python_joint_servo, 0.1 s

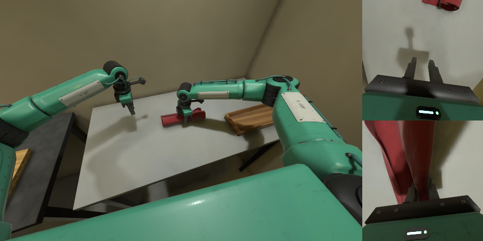R joints 82 34 -99 95 83 -77 -35, 596 -143 14, -1 1 -100, -99 -13 1, 24. L joints 82 31 -80 92 -97 96 -23, 626 133 133, 0 0 -100, -99 -13 0, 30. Torso joints 648. Base. Head -13 50. Camera 131 -17 584, 62 -14 -77, -22 -98 0
right.servo_j([1.433, 0.587, -1.724, 1.655, 1.442, -1.352, -0.613])
right.gripper.move(0.024)
left.servo_j([1.423, 0.547, -1.398, 1.610, -1.700, 1.668, -0.398])
left.gripper.move(0.030)
torso.move(0.648)
base.move(0.000, 0.000, 0.000)
head.move(-0.224, 0.871)

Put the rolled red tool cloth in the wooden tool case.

right.servo_j([1.431, 0.587, -1.724, 1.655, 1.442, -1.351, -0.613])
right.gripper.move(0.014)
